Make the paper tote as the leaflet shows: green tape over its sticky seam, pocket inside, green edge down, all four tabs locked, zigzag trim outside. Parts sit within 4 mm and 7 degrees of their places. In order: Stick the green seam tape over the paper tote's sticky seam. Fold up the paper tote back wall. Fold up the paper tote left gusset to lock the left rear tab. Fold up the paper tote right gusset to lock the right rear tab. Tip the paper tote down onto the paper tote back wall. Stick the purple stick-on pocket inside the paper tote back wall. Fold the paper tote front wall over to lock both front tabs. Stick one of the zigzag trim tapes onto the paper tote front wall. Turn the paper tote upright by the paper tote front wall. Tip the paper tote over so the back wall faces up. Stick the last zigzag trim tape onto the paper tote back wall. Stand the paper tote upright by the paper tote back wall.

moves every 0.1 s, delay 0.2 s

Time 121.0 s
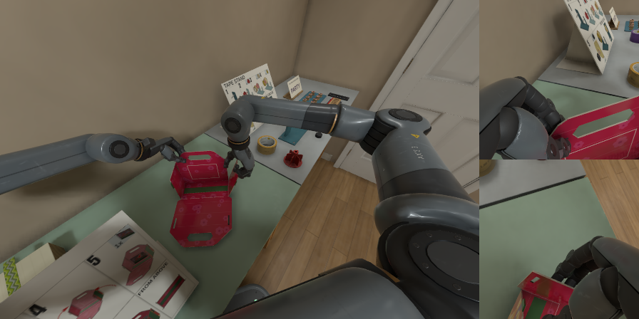C546 R493610346445583510581556485036t516521623i526574625m506574625r487540566e583553320 L450605352553585504505502400000t517459622i524446624m506446623r486458556e380544253 E484546

R490498501i500501500m500501500 L500500500
R490499500m500504501 Lt502486494m500505498
R493499500500500500500i500501500m500503501
hold
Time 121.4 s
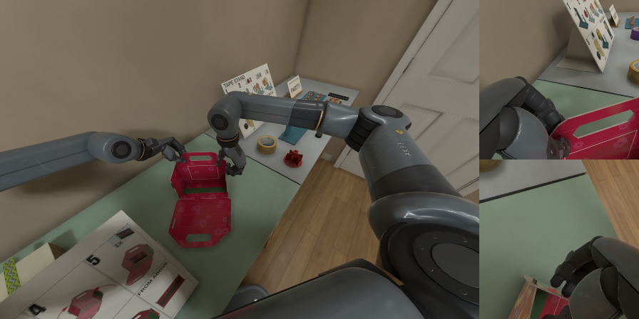C546 R487608346446584510582555485033t516521623i526571624m506571624r487540567e575553324 L450605352551586504505502400000t517459622i524446624m506445623r486458556e380543253 E484546

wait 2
R499501500m500497500
R498501500
R497501500m500496500
hold
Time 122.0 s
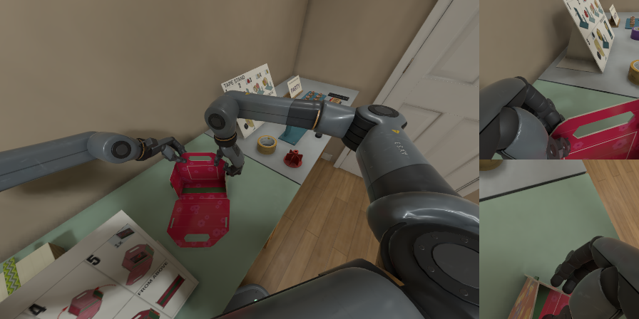C546 R486608346447584510583554485035t516521623i526572624m506574625r487540567e573553324 L450605352551586504505502400000t517459622i524445624m506445623r486458556e380543253 E484546

R497501500m500495499
hold
R498501500m500494499
hold
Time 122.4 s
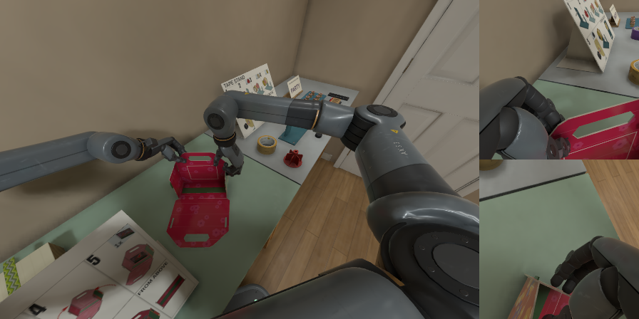C546 R485608346447584509583554485035t516521623i526572624m506575625r487540567e573553324 L450605352551586504505502400000t517459621i524445624m506445623r486458556e380543253 E484546

R499499500m500493499
R503488501
R507477502501498501500m500496499
R506480502506490500500m500496499
R503490502512482500500
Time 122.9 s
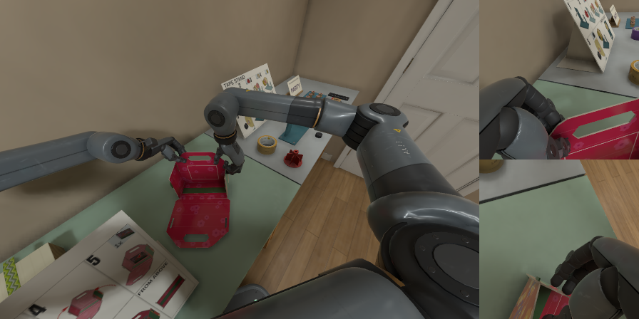C546 R486605346446584509583554485034t516521623i526572624m506572625r487540567e574552324 L450605352551586504505502400000t517459621i524445624m506445624r486458556e380543253 E484546

R501495502515478500500m500501500 L500500500
R501496501516476500500
R501497502516476500500t501504500i500499500m500499500r500500499
R501497502516476500500t500501500m500500501r500501500
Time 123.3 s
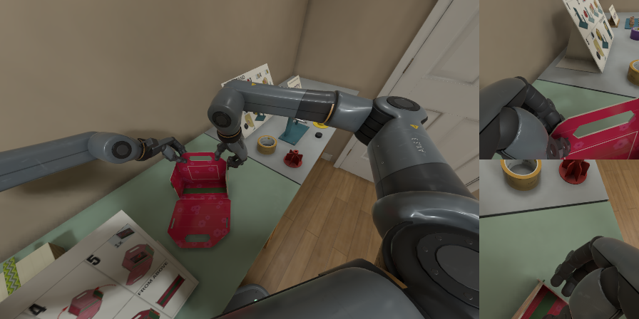C546 R487600347444582509582554519033t516521623i526572624m506570624r487540567e578548323 L450605352551586504505502400000t517459621i524445624m506445624r486458556e380543254 E484546

R500496502515476500500t501504500i500498500m500498500r500500499
R500496503515476500500t500500501i500499500m500501500r500500501
R499497503516477500500
R499497503516477500500t500499500m500501500
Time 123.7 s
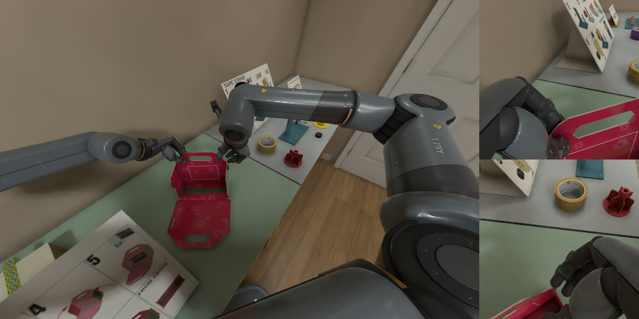C546 R487598348441580507567544559029t517524623i526571624m506570625r487540566e585545319 L450605352551586504505502400000t517459621i524445624m506445624r486458556e380543254 E484546

R499496503515476500500
R499497503515476500500i500499500m500499500
R499498503515476500500
R498499502515477500500t500501500i500498500m500498500
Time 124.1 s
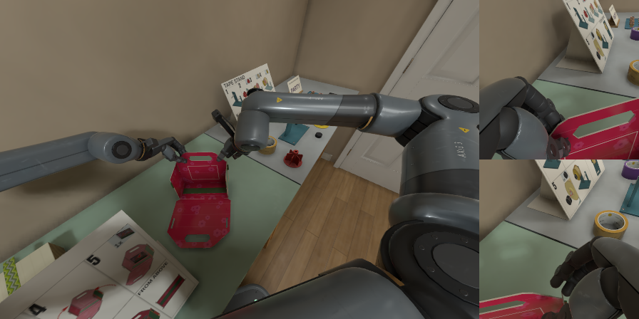C546 R487597350439579505540526588030t517524624i526570624m506571625r487540567e592544314 L450605352551586504505502400000t517459621i524445624m506445624r486458556e380543254 E484546

R497500502514478501500t500504499i500499500r500500499
R495502502512481501500t500502500i500499500m500498500
R491509502508489500500t500502500
R487515502t500507499i500496500m500496499r500500498
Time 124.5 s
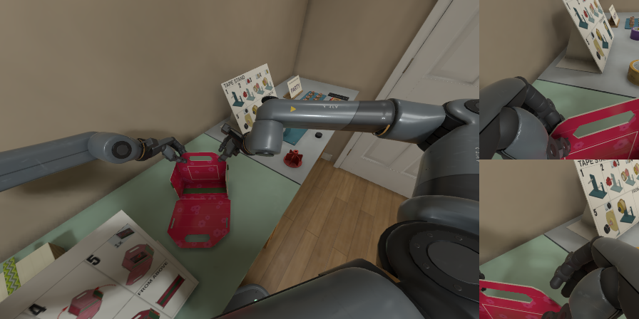C546 R485596351438578501507504600027t517526623i526569624m506569625r487540567e599543309 L450605352551586504505502400000t517459621i524445624m506445624r486458556e380543254 E484546

R486518501t500503500m500495500r500500501
R488516500t500503500i500496500r500500501e487509511
R493509500t500502500i500496500m500496500
R497503500t500503500i500496500m500497500
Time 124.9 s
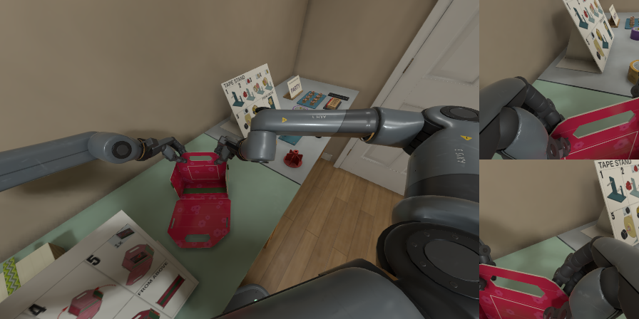C546 R480603351438579501501500600018t517530623i525565624m506564624r487540566e597547311 L450605352551586504505502400000t517459621i524445624m506445624r486458556e380543253 E484546

hold
Rt500503499m500498499r500500499
Rt500500501i500499500m500499500r500499500
Rt500502499i500498499m500498499r500500499
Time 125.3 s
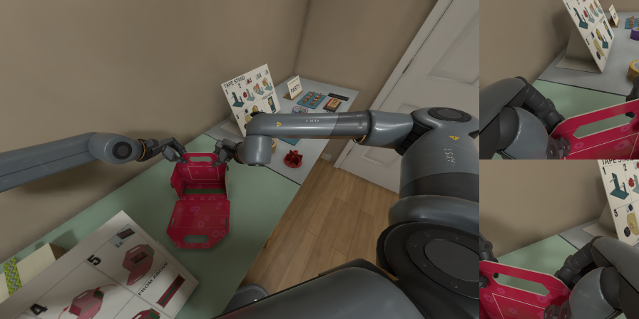C546 R479605351438578501501500600012t517533623i525561624m506561624r487540567e594549313 L450606352551586504505502400000t517459621i524445624m506445624r486458556e380543254 E484546

Rt501509497i500495498m500495498r500500498
Rt500503500i500497500m500498500r500500501 Lt503487495m500507497
Ri500501500m500501500r500500501
Rt500504499i500499500m500499500r500500499
Rt501514495i499493498m500493498r500500497
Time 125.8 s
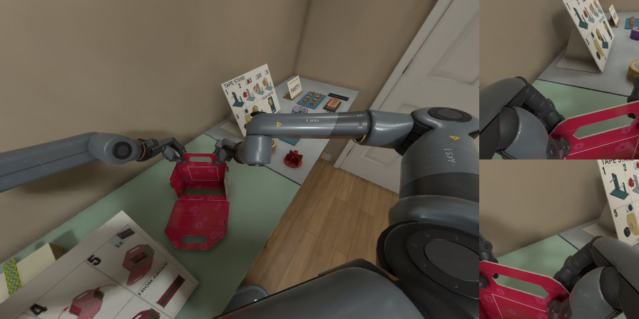C546 R479605351438578501501500600003t518538621i525558623m506557623r487540565e594549313 L450606352551586504505502400000t517459622i524446624m506445624r486458556e380543254 E484546

Rt502515494i499492497m500492497r500500497
Ri499493498r500500497
Rm500494497r500500497
Rr500500497
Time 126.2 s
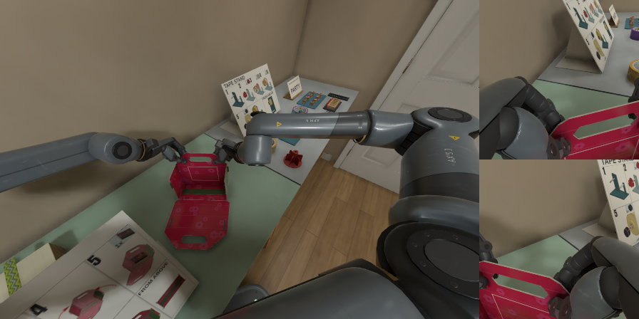C546 R479605351438579501501499600000t517542621i524556623m506555623r487540563e594549313 L450606352551586504505502400000t517459622i524446624m506445624r486458556e380543254 E484546

Rt501511496i499493498r500500497
hold
Rr500501498
hold
Rt502512495i499492497m500493497r500501498
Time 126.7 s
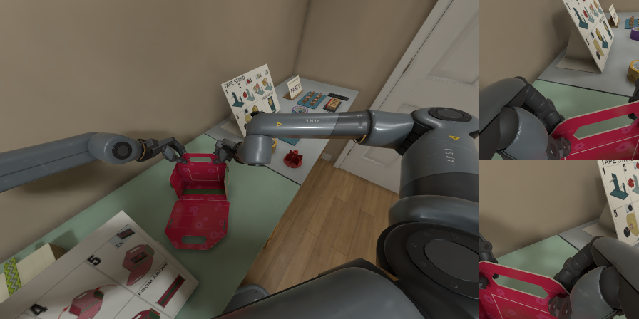C546 R479605352438578501501499600000t517542621i524556624m506555623r487541558e594549313 L450606352551586504505502400000t517459622i524446624m506445624r486458556e380543254 E484546

Lt502489496i500506498m500505498
Lt501496499i500502499m500502499
Rt502513495r500502499 L501500500t500501500i500499500m500499500
Lt500501500i500499500
L500497499t500499500
R500500499 L494487499t500500499
L487476499t500502500i500498500m500498500
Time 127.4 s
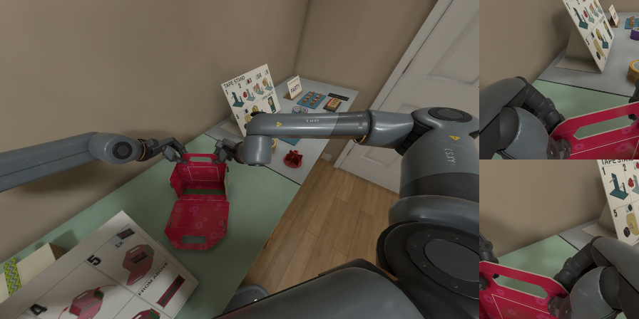C546 R479605351438578501501499600000t517542621i524556624m506555623r486543556e594549313 L450606352551586504505502400000t517461622i524444624m506444624r486458556e380543254 E484546

L484470499t500510500i501490500m500490500r500501503
L485467499t500506501i500496500m500495500r500501505
L486460500t500509501i501492500m500493500r500502506
R501500502498500500500 L487452501t500505501i500496501m500497501r500501506
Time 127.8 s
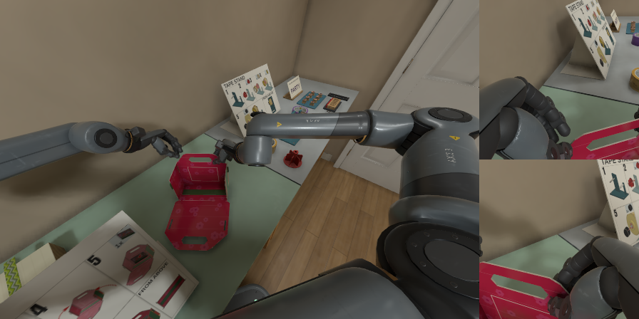C546 R479605351438578501501499600000t517542621i524556624m506555623r486543556e595549313 L445595351551586504505502400011t517466622i525439624m506438624r487458558e379541250 E484546

R504503512490502500500 L488448500t500509501i501491501m500492501r500501505
R507505522483506501500 L488448500t500503500i500497500m500497500e502483493
R510506519482510503500 L488448501t500506500i501495500m500495500r500500502
R513507512484514503500 L489451501
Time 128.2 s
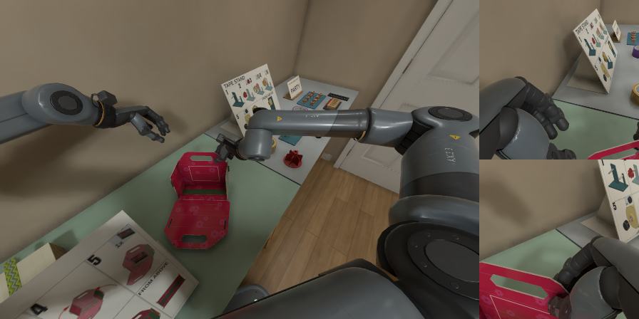C546 R480606355438578495503509599000t517542621i524555624m506555623r486543556e594548314 L439574351551586504505502400027t517475624i525431625m506431625r487460565e378536245 E484546

R515507508485516503500 L494470500m500497500
R516507506485516504500 L498490500
R517508503486517504500
R517509499488518504500
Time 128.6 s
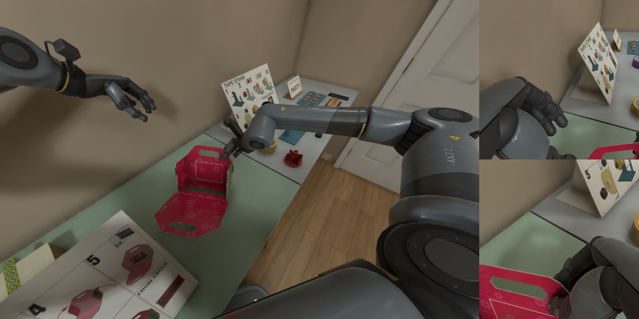C546 R485608360432573490523534591000t517542621i524556624m506555623r486543556e595549313 L435557352551586504505502400034t517479623i526428625m506428624r487460567e379530244 E484546

R519509496489519504500
R520509493490519505500 L501501499
R519510493490519505500
R519510492490519505500
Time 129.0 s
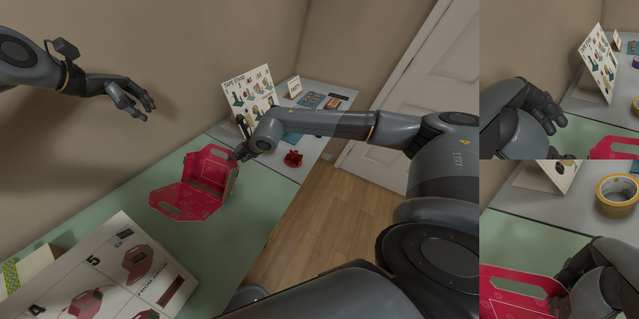C546 R493612359425566497543552574000t517542621i524556624m506555623r486543556e598549310 L435557352551586504505502400034t517479623i526428625m506428624r487460567e379530244 E484546

R518511490491519504500e508495492
R517512486491520504500
R517512484492520504500
R516513484492520504500t502511496m500494498
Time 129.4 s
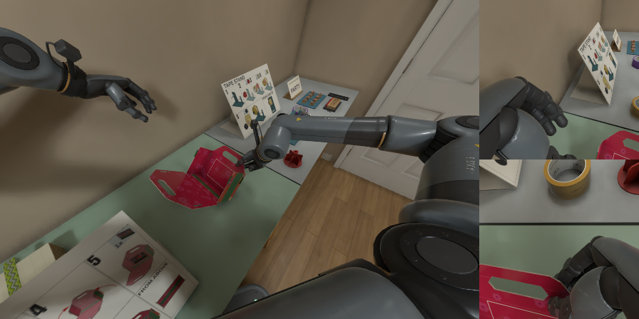C546 R501617356421561511557565550000t517542621i524556624m506555623r486543556e603549306 L435558352551586504505502400034t517479623i526428625m506428624r487460567e379531244 E484546

R514513486491518504500t501509497i500494498m500495498
R512513488491516503500t501506498i500496499m500496499
R510515490489515502500t500502499i500498499m500499499
R508518493487513501500t500500499i500499500m500500499
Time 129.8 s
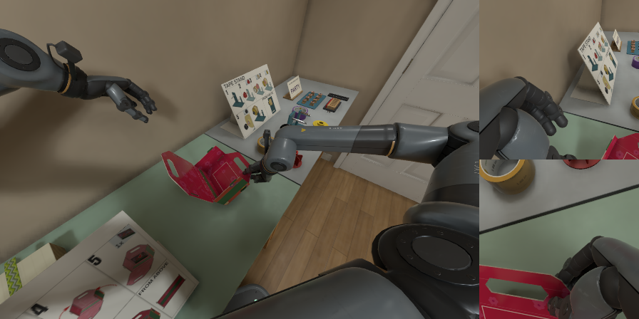C546 R508623350423558526563574523000t517542622i524556624m506555624r486543556e606549303 L435558352551586504505502400034t517479623i526428625m506428624r487460567e379530244 E484546

R506520498486509499500t500499500i500501500m500501499
R506519502486506498500t500501500i500500499m500499500
R512513499491503498500t500499500i500500499m500500499
R520505494t500498500i500502500m500502500
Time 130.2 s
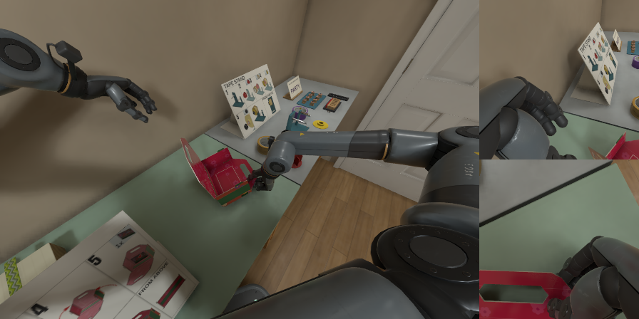C546 R512631348427563527565576498001t517540622i524558625m506557624r486543556e606552303 L435558352551586504505502400034t517479623i526428625m506428624r487460567e379530244 E484546

R524497491t500490500i501509500m500510499r500499503
R523491491t500493501i500505500m500506500r500499505
R519475494499500500500t500489501i501508500m500508500r500499505
R514462496t500492501m500505501r500499505
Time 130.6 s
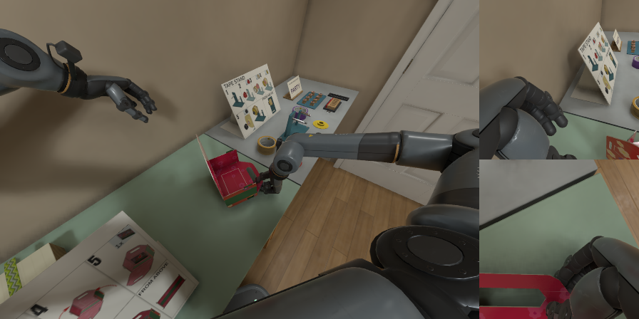C546 R521632345429565525566575492012t517534622i525563624m506563623r486543558e609550300 L435558352551586504505502400034t517479623i526428625m506428624r487460567e379530244 E484546

R507472498t500494501r500499505 L499500500
R501490499m500502501r500499504
R500499500r500499503
hold
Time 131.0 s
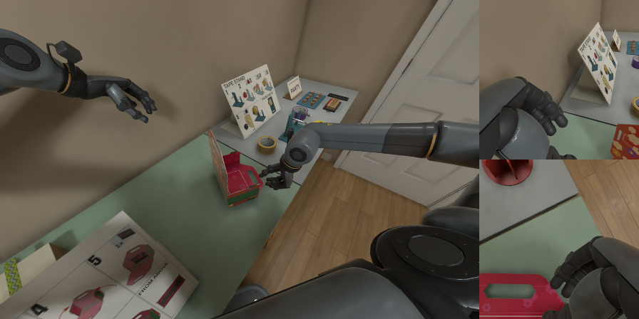C546 R526621344429566524566575492027t517525623i526569624m506568624r487541565e613542292 L435558352551586504505502400034t517479623i526428625m506428624r487460567e379530244 E484546

hold
hold
R500498499 L500498499
R500492500e499491500 L500492500e500493500
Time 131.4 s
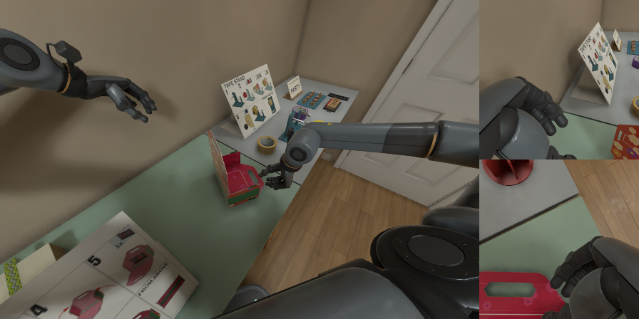C546 R526621344428566524566575492028t517525624i526569624m506569625r487540567e613542291 L435558352551586504505502400034t517479623i526428625m506428624r487460567e379530244 E484546

R500484500e499483500 L500484500e500485500
R500477500e500478500 L500477500e500479500
R500474499e500476499 L500473499e501477500
R500477500e500479499 L500477499e500479500
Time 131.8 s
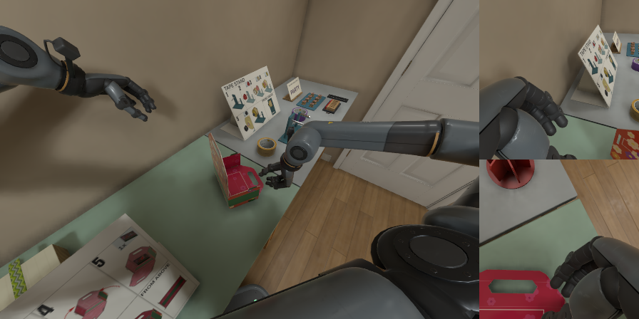C546 R526620344429566524566575492028t517525624i526569624m506569625r487540567e613542291 L435557352551586504505502400034t517479623i526428625m506428624r487460567e379531243 E484546

R500478500e500480500 L500479500e500480500
R499479500e500479500 L500479501e500479500
R499481500e500481500 L500480500e500480500
R500481500e500481500 L500481500e500481500
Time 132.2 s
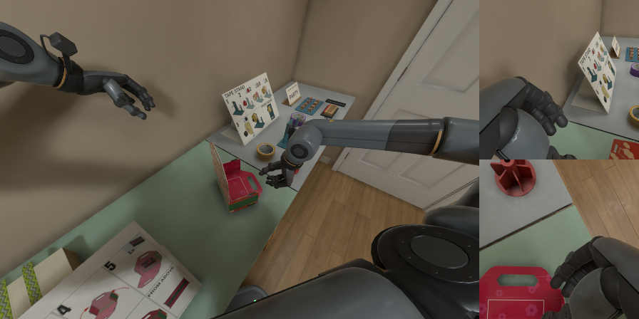C546 R526618344429566524566575492028t517525624i526569624m506569625r487540567e613541291 L435555352551586504505502400034t517479623i526428625m506428624r487460567e379531244 E484546

R500485500e500482501 L500485500e499482499
R500492500e499489502 L500493500e499488499
hold
hold
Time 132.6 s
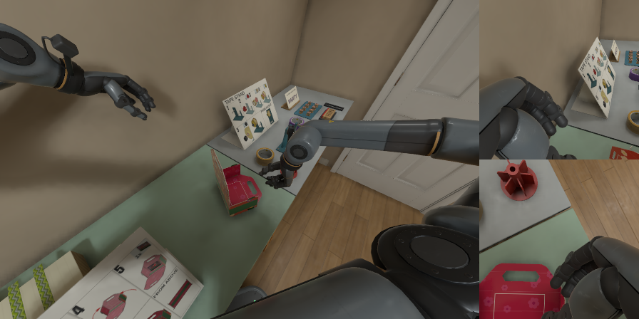C546 R526620344428565524566575492028t517525624i526569624m506569625r487540567e613541291 L435556352551586504505502400034t517479623i526428625m506428624r487460567e379531244 E484546

hold
hold
hold
B500500496
R500500500 B499500487
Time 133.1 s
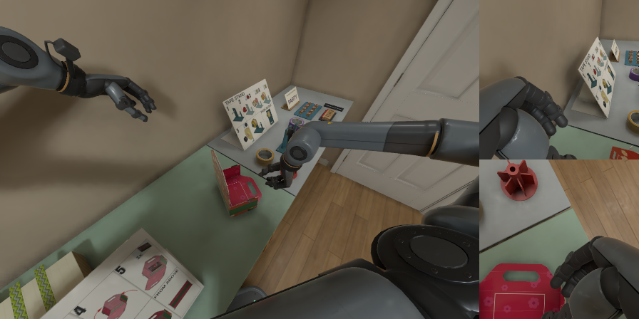C546 R526620344429566524566575492028t517525624i526569624m506569625r487540567e613541291 L435557352551586504505502400034t517479623i526428625m506428624r487460567e379530244 E484546

B497500475
R502500500 L502499500 B496500464
B495500454
L503499500 B494500446
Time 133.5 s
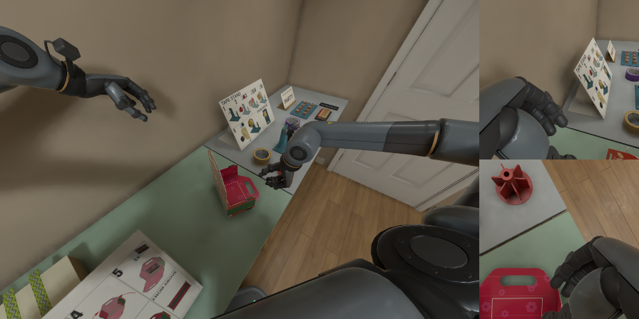C546 R526620344429566524566575492028t517525624i526569624m506569625r487540567e614541291 L435557352552586504505502400034t517479623i526428625m506428624r487460567e380530243 E484546

R501500499 L502500500 B493500440
B493500434
B493501428
L501499500 B492501424
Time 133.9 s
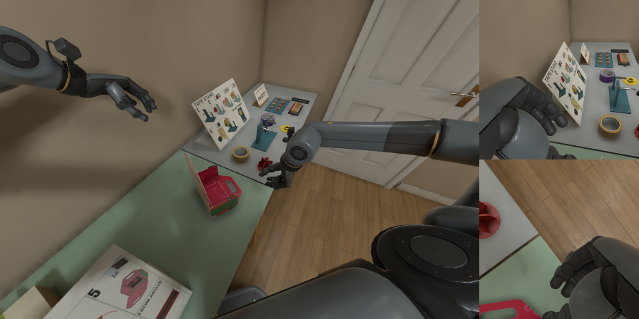C546 R526620344429566524566575492028t517525624i526569624m506569625r487540567e613540291 L436557352551586504505502400034t517479623i526428625m506428624r487460567e379530244 E484546

B491501422
B491501421
R501499499 B492501422
B492501425
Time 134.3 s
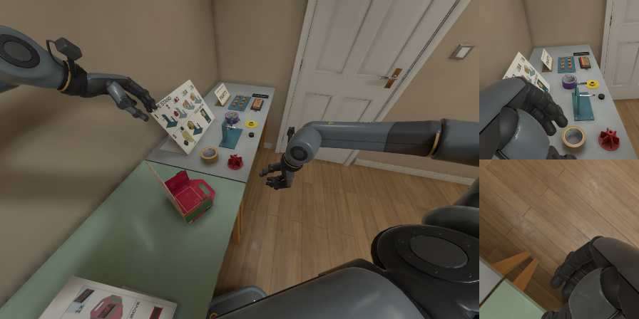C546 R526620343429566524566575491028t517525624i526569624m506569625r487540567e613540291 L436557352551586504505502400034t517479623i526428625m506428624r487460567e379530244 E484546

B492501429
B493501434
B494501441
R499500500 L499500499 B495501449
